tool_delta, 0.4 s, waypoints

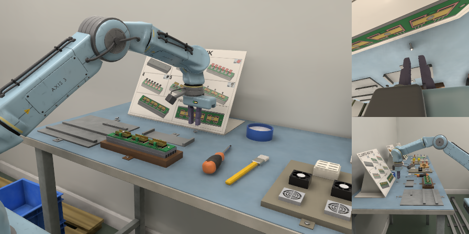R 60 295 963, 1 100 0, 78 0 -63, 16. Base. Camera 335, 0 28 96, 100 -2 0

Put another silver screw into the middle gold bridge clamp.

R502499530500500499500 B500500500
